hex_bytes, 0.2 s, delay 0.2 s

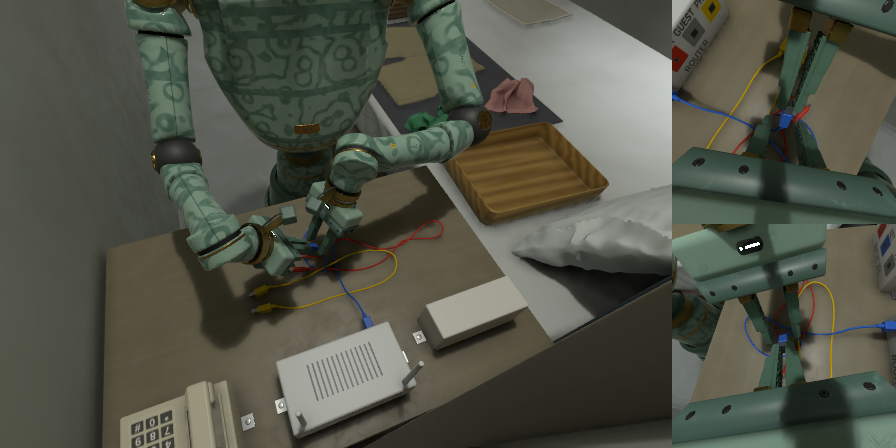R -56 594 363, 54 74 41, 61 0 -79, 7. L -26 611 387, -34 90 -26, -61 0 79, 33. Base. Camera 702, 2 82 58, 100 -2 0

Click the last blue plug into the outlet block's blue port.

8008068007FA800C2DFFF8077FD8237FE95C7F3B44800800800
